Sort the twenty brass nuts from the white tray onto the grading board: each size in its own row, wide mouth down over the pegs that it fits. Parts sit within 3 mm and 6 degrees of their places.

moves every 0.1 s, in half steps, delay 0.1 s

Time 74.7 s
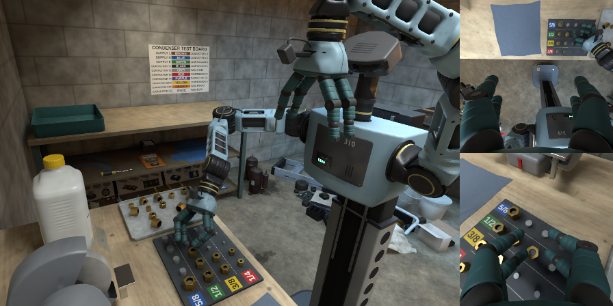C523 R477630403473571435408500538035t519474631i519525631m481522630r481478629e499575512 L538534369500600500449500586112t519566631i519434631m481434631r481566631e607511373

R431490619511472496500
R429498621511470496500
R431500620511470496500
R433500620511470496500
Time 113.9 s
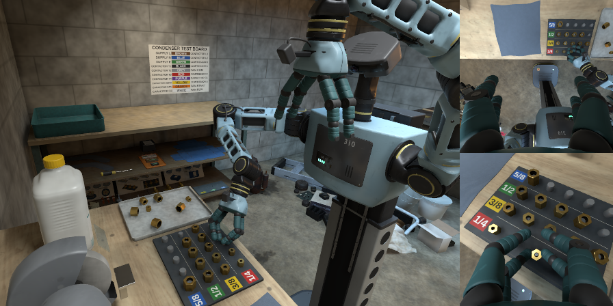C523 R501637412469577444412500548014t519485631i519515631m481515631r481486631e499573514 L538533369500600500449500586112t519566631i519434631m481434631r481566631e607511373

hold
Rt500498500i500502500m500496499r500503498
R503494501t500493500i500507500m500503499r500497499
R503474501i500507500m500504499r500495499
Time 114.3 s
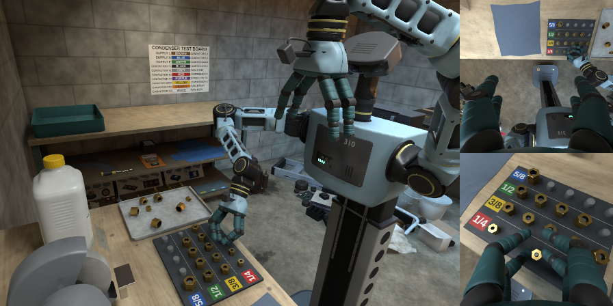C523 R501637412469577444412500548015t519484631i519515631m481515631r481485631e499573514 L538533369500600500449500586112t519566631i519434631m481434631r481566631e607511373

R497452503498502501500m500505499r500494499
R469448520498516501500m500505500r500495500
R435460541496530501500m500504501r500496501
R409480558496540501500m500503501
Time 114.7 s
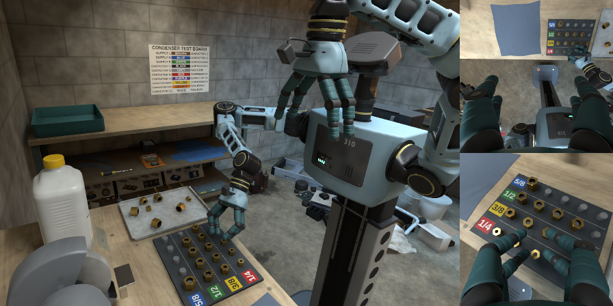C523 R498630413466576445415500552028t519478631i519522631m481520630r481480630e500570518 L538533369500600500449500586112t519566631i519434631m481434631r481566631e607511373

R397490566497546503500e513496546
R393496567497548505500e511498534
R393498567497548505500e510500531
R395500567497548505500e508502525
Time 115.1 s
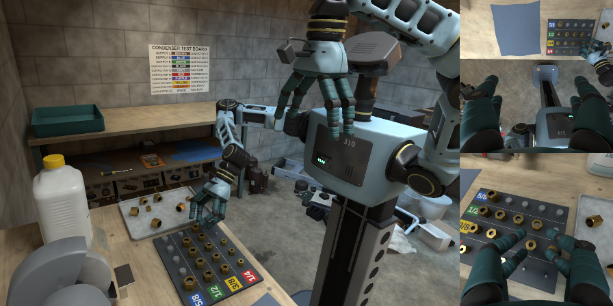C523 R480628425452575454432501573028t519478631i519522631m481522631r481478631e502570525 L538533370500600500448500586112t519566631i519434631m481434631r481566631e607511373

R396500569499548504500
R398498568499548504500
R396498569499550504500
R395498567498550507500
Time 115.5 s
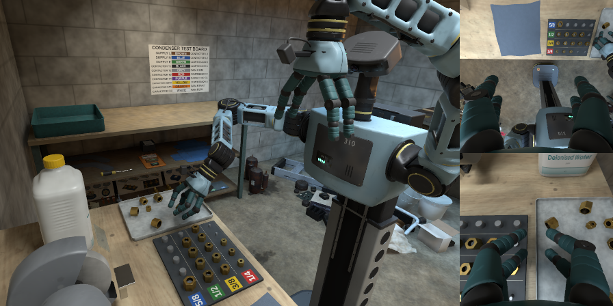C523 R461628437439573469455501589028t519478631i519522631m481522631r481478631e503571528 L538533369500600500448500586112t519566631i519434631m481434631r481566631e607511373

R397500566500548506500
R397502566500548506500
R401504565500546506500
R420520553500538506500e489506472
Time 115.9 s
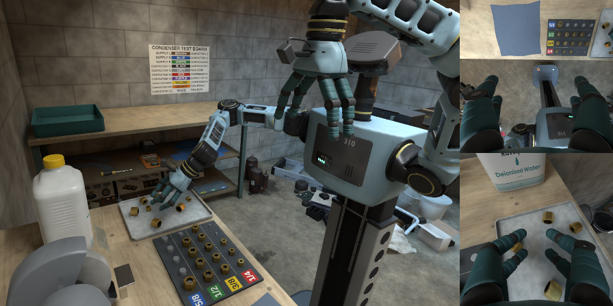C523 R442628449431571488482500598028t519478631i519522631m481522631r481478631e503572527 L538533369500600500449500586112t519566631i519434631m481434631r481566631e608511373

R446536536501528504500
R472534517
R490518507501506502500
hold
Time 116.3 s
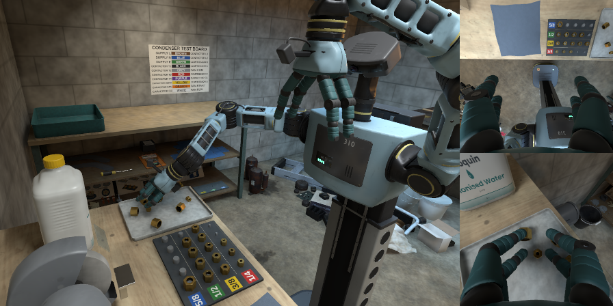C523 R433633455429570498498500600028t519478631i519522631m481522631r481478631e502573524 L538533369500600500449500586112t519566631i519434631m481434631r481566631e607511373

hold
hold
hold
hold
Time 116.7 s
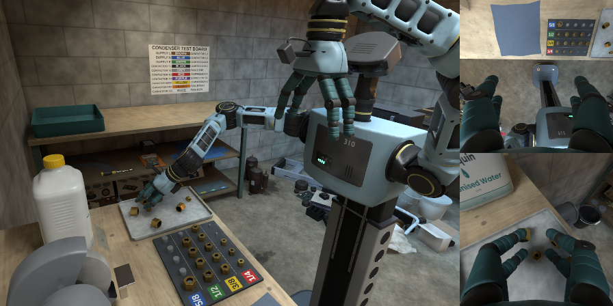C523 R432634456428570499498500600028t519478631i519522631m481522631r481478631e502573523 L538533370500600500448500586112t519566631i519434631m481434631r481566631e607511373

hold
R504498499
hold
R504498499
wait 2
R504514499t500505500i500495500m500496500r500505500
R504528501500498500500
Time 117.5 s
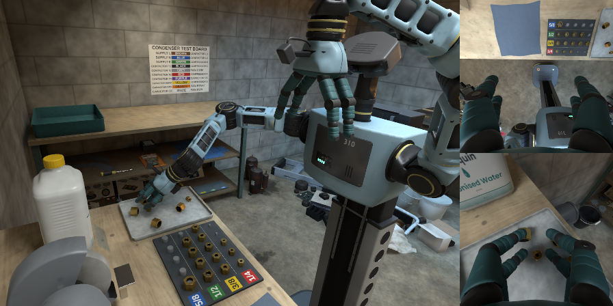C523 R432634455428570499498500600028t519478631i519522631m481522631r481478631e502574523 L538533369500600500449500586112t519566631i519434631m481434631r481566631e607511373

R504528501t500505500i500495500m500496500
Rt500505500i500495500m500496500r500505500
Rt500504500i500496500m500496500r500505500
Rm500496500r500504500
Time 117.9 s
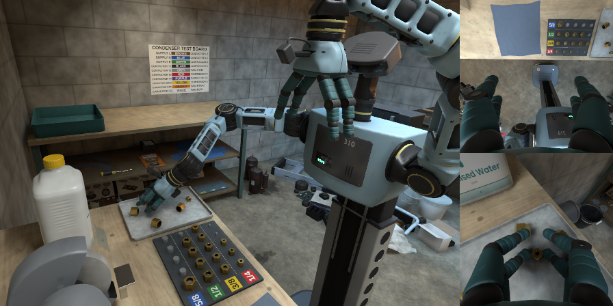C523 R433638455429570498497500600016t519484631i519516631m481518631r481483631e502575523 L538533369500600500449500586112t519566631i519434631m481434631r481566631e607511373

Rt500503499i500496499m500496499r500504499
R502494499t500506497i500491496m500491496r500509496
R506472498500498500500t500500499i500499500m500497500r500501500
R513448494500494500500t500498501
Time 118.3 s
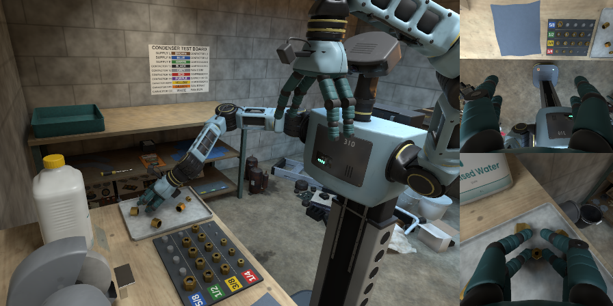C523 R433638455429570498497500600008t519488630i519512630m481516631r481486631e502575523 L538533369500600500449500586112t519566631i519434631m481434631r481566631e607511373

R540442481500482500500t500497502i500504502m500497501r500501501
R569452466500468500500r500502500
R590472455500458500500
R598486450500452500500m500496499r500503499
